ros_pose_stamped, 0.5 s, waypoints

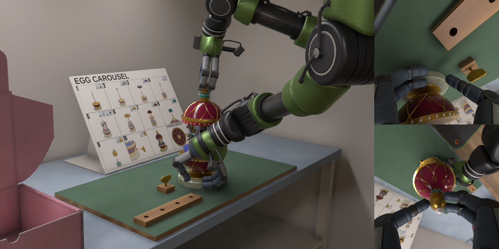R 517 27 257, 4 16 -99, -72 69 8, 23, tips 0 -21 130, 12 20 131, -12 19 131. L 485 90 32, 39 -8 -92, 69 68 23, 30, tips 0 24 130, 12 -23 130, -12 -23 131. Base. Camera -168 923 422, 62 -75 -22, -77 -64 3
right_pose: {position: {x: 0.5170, y: 0.0274, z: 0.2567}, orientation: {x: -0.387, y: 0.919, z: 0.064, w: 0.048}}
right_gripper: {position: 0.0235}
right_thumb: {thumb_x: 0.0000, thumb_y: -0.0208, thumb_z: 0.1296}
right_index: {index_x: 0.0115, index_y: 0.0202, index_z: 0.1310}
right_middle: {middle_x: -0.0115, middle_y: 0.0193, middle_z: 0.1306}
left_pose: {position: {x: 0.4848, y: 0.0900, z: 0.0319}, orientation: {x: 0.396, y: 0.896, z: 0.043, w: 0.198}}
left_gripper: {position: 0.0302}
left_thumb: {thumb_x: 0.0000, thumb_y: 0.0241, thumb_z: 0.1297}
left_index: {index_x: 0.0115, index_y: -0.0233, index_z: 0.1305}
left_middle: {middle_x: -0.0115, middle_y: -0.0232, middle_z: 0.1307}
base: {forward: 0.0000, left: 0.0000, turn_left: 0.000}

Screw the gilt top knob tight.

right_pose: {position: {x: 0.5174, y: 0.0276, z: 0.2540}, orientation: {x: -0.360, y: 0.929, z: 0.063, w: 0.050}}
right_gripper: {position: 0.0028}
right_thumb: {thumb_x: 0.0000, thumb_y: -0.0032, thumb_z: 0.1189}
right_index: {index_x: 0.0115, index_y: 0.0056, index_z: 0.1242}
right_middle: {middle_x: -0.0115, middle_y: 0.0055, middle_z: 0.1244}
left_pose: {position: {x: 0.4833, y: 0.0917, z: 0.0241}, orientation: {x: 0.397, y: 0.896, z: 0.051, w: 0.194}}
left_gripper: {position: 0.0378}
left_thumb: {thumb_x: 0.0000, thumb_y: 0.0240, thumb_z: 0.1298}
left_index: {index_x: 0.0115, index_y: -0.0234, index_z: 0.1304}
left_middle: {middle_x: -0.0115, middle_y: -0.0373, middle_z: 0.1377}
base: {forward: -0.0001, left: -0.0001, turn_left: 0.000}
